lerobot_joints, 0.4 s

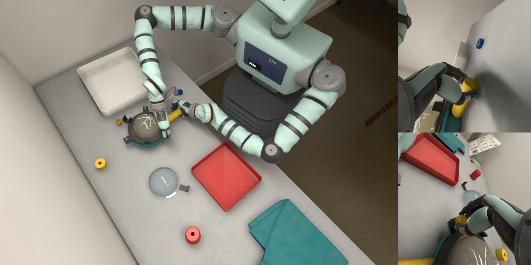R joints 89 70 -85 108 98 -44 18, 526 -150 86, -1 -1 -100, 60 80 -1, 18, tips 13 24 104, 18 55 105, 4 56 104. L joints 72 16 -77 94 43 -34 12, 405 -215 21, 36 -38 -85, 17 92 -34, 25, tips 15 -19 104, 20 -56 105, 6 -57 105. Torso joints 196. Base. Camera 810 274 979, -36 -32 -88, -67 74 1
{"right_j1.pos": 88.9, "right_j2.pos": 69.7, "right_j3.pos": -85.5, "right_j4.pos": 108.2, "right_j5.pos": 98.0, "right_j6.pos": -43.6, "right_j7.pos": 18.3, "right_grip.pos": 23, "right_thumb_x.pos": 13.2, "right_thumb_y.pos": 24.1, "right_thumb_z.pos": 104.2, "right_index_x.pos": 18.5, "right_index_y.pos": 54.7, "right_index_z.pos": 105.2, "right_middle_x.pos": 3.6, "right_middle_y.pos": 55.6, "right_middle_z.pos": 104.5, "left_j1.pos": 71.8, "left_j2.pos": 15.8, "left_j3.pos": -76.9, "left_j4.pos": 94.5, "left_j5.pos": 43.2, "left_j6.pos": -33.5, "left_j7.pos": 12.1, "left_grip.pos": 31, "left_thumb_x.pos": 14.8, "left_thumb_y.pos": -18.8, "left_thumb_z.pos": 104.3, "left_index_x.pos": 19.6, "left_index_y.pos": -56.4, "left_index_z.pos": 105.3, "left_middle_x.pos": 6.5, "left_middle_y.pos": -57.1, "left_middle_z.pos": 105.1, "t1.pos": 196.5, "forward.pos": 0.0, "left.pos": 0.0, "turn_left.pos": 0.0}

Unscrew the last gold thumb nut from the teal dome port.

{"right_j1.pos": 81.5, "right_j2.pos": 60.0, "right_j3.pos": -72.2, "right_j4.pos": 86.8, "right_j5.pos": 142.4, "right_j6.pos": -74.2, "right_j7.pos": -44.6, "right_grip.pos": 5, "right_thumb_x.pos": 13.6, "right_thumb_y.pos": 38.5, "right_thumb_z.pos": 100.0, "right_index_x.pos": 17.4, "right_index_y.pos": 43.5, "right_index_z.pos": 101.6, "right_middle_x.pos": 4.0, "right_middle_y.pos": 51.2, "right_middle_z.pos": 102.9, "left_j1.pos": 71.7, "left_j2.pos": 15.9, "left_j3.pos": -77.0, "left_j4.pos": 94.4, "left_j5.pos": 43.1, "left_j6.pos": -33.1, "left_j7.pos": 11.9, "left_grip.pos": 13, "left_thumb_x.pos": 22.9, "left_thumb_y.pos": -71.7, "left_thumb_z.pos": 66.3, "left_index_x.pos": 15.2, "left_index_y.pos": -21.3, "left_index_z.pos": 84.3, "left_middle_x.pos": 4.0, "left_middle_y.pos": -34.3, "left_middle_z.pos": 93.3, "t1.pos": 197.2, "forward.pos": 0.0, "left.pos": 0.0, "turn_left.pos": 0.0}
